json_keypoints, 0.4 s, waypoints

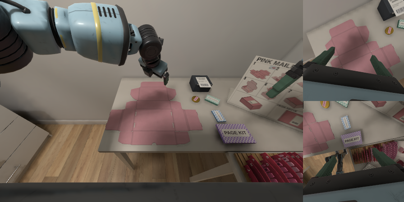R 414 -431 302, 0 0 -100, 0 -100 0, 110. L 617 -22 223, 45 -16 -88, -59 -79 -16, 110. Base. Head 0 48. Camera 190 0 516, 67 0 -74, 0 -100 0
{"right": {"points": [414.0, -431.4, 421.6, 414.3, -366.3, 301.7, 414.3, -496.3, 301.5]}, "left": {"points": [563.6, -3.1, 329.0, 578.9, -73.1, 212.9, 655.6, 29.8, 233.6]}, "base": [0.0, 0.0, 0.000], "head": [-0.001, 0.837]}

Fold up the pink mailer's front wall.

{"right": {"points": [414.0, -431.4, 422.0, 414.3, -366.3, 302.0, 414.3, -496.3, 301.9]}, "left": {"points": [565.3, 14.6, 307.4, 571.9, -51.7, 188.3, 609.1, 72.9, 192.0]}, "base": [0.0, 0.2, 0.000]}
